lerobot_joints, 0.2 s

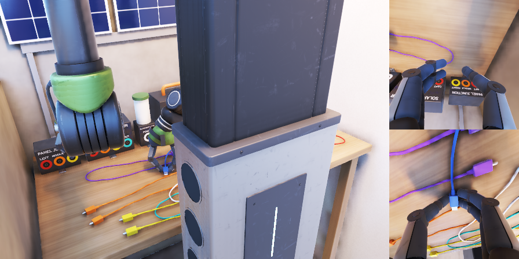R joints -28 -9 83 37 -51 121, 354 -11 18, -7 2 -100, -33 -94 0, 14, tips 0 -17 146, 12 14 147, -12 14 147. L joints -10 -12 105 -41 -91 -77, 414 240 129, 17 0 -98, 0 100 0, 29, tips 0 24 146, 12 -22 147, -12 -22 147. Torso joints 785. Base. Camera -458 285 584, 80 -40 -45, -47 -88 -4
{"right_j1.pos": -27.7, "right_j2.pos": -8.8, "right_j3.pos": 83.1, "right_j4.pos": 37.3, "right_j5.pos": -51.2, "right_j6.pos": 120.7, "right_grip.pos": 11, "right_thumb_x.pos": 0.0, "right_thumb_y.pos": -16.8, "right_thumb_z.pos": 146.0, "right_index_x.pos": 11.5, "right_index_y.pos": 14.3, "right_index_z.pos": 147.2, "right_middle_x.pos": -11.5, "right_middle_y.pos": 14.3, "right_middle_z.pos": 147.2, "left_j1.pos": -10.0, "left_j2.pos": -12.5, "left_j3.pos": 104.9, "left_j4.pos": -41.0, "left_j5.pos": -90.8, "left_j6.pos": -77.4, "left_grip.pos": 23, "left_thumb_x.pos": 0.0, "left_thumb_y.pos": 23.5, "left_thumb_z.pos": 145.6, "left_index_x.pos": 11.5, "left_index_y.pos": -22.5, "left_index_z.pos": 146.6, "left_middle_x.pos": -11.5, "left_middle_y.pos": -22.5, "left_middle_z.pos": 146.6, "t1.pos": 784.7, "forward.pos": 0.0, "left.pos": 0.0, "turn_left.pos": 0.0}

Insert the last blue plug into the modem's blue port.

{"right_j1.pos": -27.7, "right_j2.pos": -9.0, "right_j3.pos": 83.4, "right_j4.pos": 37.4, "right_j5.pos": -51.5, "right_j6.pos": 120.7, "right_grip.pos": 0, "right_thumb_x.pos": 0.0, "right_thumb_y.pos": 19.1, "right_thumb_z.pos": 122.3, "right_index_x.pos": 11.5, "right_index_y.pos": -13.4, "right_index_z.pos": 131.5, "right_middle_x.pos": -11.5, "right_middle_y.pos": -14.4, "right_middle_z.pos": 131.5, "left_j1.pos": -9.9, "left_j2.pos": -12.5, "left_j3.pos": 105.0, "left_j4.pos": -41.0, "left_j5.pos": -90.8, "left_j6.pos": -77.4, "left_grip.pos": 23, "left_thumb_x.pos": 0.0, "left_thumb_y.pos": 23.8, "left_thumb_z.pos": 145.7, "left_index_x.pos": 11.5, "left_index_y.pos": -23.1, "left_index_z.pos": 146.6, "left_middle_x.pos": -11.5, "left_middle_y.pos": -23.1, "left_middle_z.pos": 146.6, "t1.pos": 784.4, "forward.pos": 0.1, "left.pos": 0.0, "turn_left.pos": 0.0}
